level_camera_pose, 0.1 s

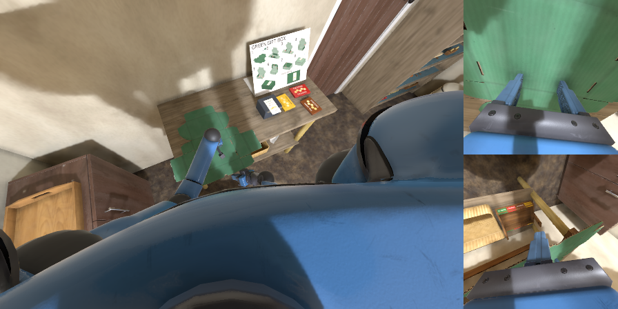R 14 847 225, -62 75 25, -71 -40 -58, 0. L -109 818 396, -10 97 23, -92 0 -40, 70. Base. Head -16 67. Camera 1636, 0 92 39, 100 0 0
R504712306438575525429460442000 L473704349490597523408500460070 B500500500 E500500

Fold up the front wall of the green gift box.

R503709308438575524429460442000 L473707349491597522408500460070
